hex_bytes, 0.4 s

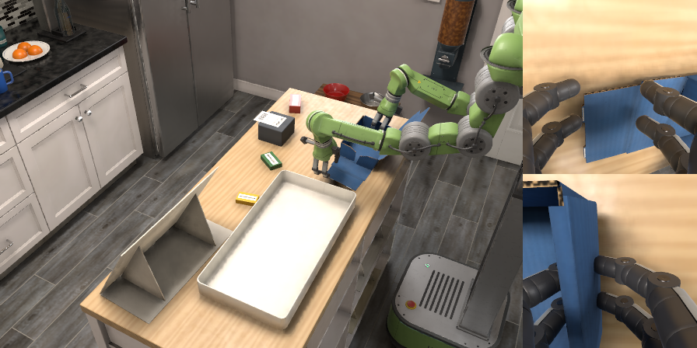R 471 1218 1744, -22 97 3, 50 9 86, 3, tips 18 -26 145, 18 -7 141, -18 -7 142, -18 -26 145. L 235 1196 1480, 19 94 28, 50 -34 80, 51, tips 18 34 146, 18 -34 146, -18 -34 147, -18 33 147. Base. Camera 2133, 0 64 77, 100 1 0

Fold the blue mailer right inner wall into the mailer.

7FF8167E97F585A7F7FFF8008008008007F47F880080080080080080080C81597E806806807977800800800800800800800800800800800800800800800
